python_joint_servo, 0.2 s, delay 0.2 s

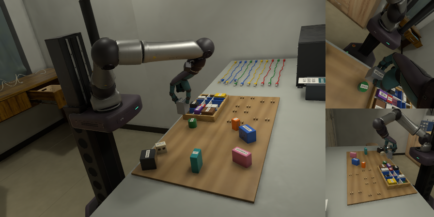R joints 37 58 79 89 -31 106 -131, 425 59 912, 0 0 -100, -100 1 0, 33, tips 15 23 125, 21 71 126, 4 71 126, -10 40 66, -21 39 60. Torso joints 578. Base. Camera 861 -785 1300, -49 77 -40, 87 47 -17
arm.servo_j([0.642, 1.020, 1.373, 1.556, -0.533, 1.848, -2.292])
arm.gripper.move(0.033)
arm.move_thumb(0.015, 0.023, 0.125)
arm.move_index(0.021, 0.071, 0.126)
arm.move_middle(0.004, 0.071, 0.126)
arm.move_ring(-0.010, 0.040, 0.066)
arm.move_little(-0.021, 0.039, 0.060)
torso.move(0.578)
base.move(0.000, 0.000, 0.000)

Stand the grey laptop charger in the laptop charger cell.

arm.servo_j([0.438, 1.048, 1.357, 1.512, -0.497, 1.773, -2.161])
arm.gripper.move(0.018)
arm.move_thumb(0.015, 0.033, 0.123)
arm.move_index(0.020, 0.065, 0.125)
arm.move_middle(0.004, 0.066, 0.124)
